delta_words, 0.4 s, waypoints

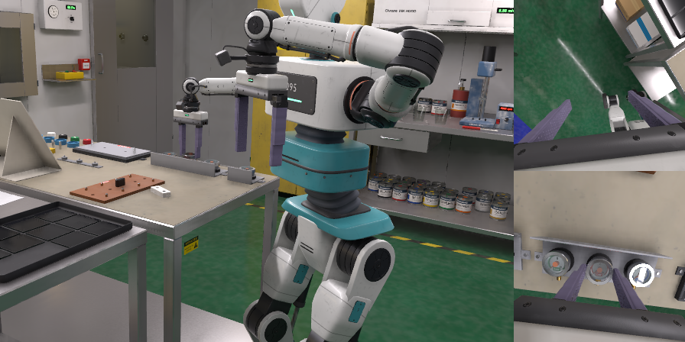R -236 454 1946, 0 100 0, -87 0 49, 59. L 12 240 1066, 0 100 0, -53 0 85, 128. Base. Camera 512, 1 25 97, 100 -5 0

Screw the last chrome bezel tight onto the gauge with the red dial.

R down 12 tipaway 0 close 10 L right 0 B500500500
